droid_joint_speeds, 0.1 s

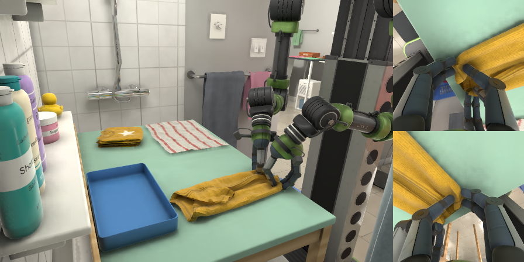R joints -40 -8 116 13 -68 164, 363 60 818, 0 6 -100, -55 -84 -5, 11, tips 0 -16 145, 12 12 147, -12 13 147. L joints -9 -27 131 14 -65 163, 351 148 819, 1 -6 -100, 91 -42 3, 12, tips 0 16 145, 12 -13 147, -12 -13 147. Torso joints 602. Base. Camera 895 693 1238, -41 -85 -34, -91 42 3

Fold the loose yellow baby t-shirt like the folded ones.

[0.00, 0.03, -0.03, 0.00, 0.00, 0.00, 0.93, 0.000, 0.000, 0.000, 0.000, -0.012, 0.001, 0.000, -0.018, 0.000, 0.00, 0.03, -0.03, 0.00, 0.00, 0.00, 0.97, 0.000, 0.000, 0.000, 0.000, 0.011, 0.001, 0.000, 0.017, 0.000, 0.000, 0.000, 0.000, 0.00]
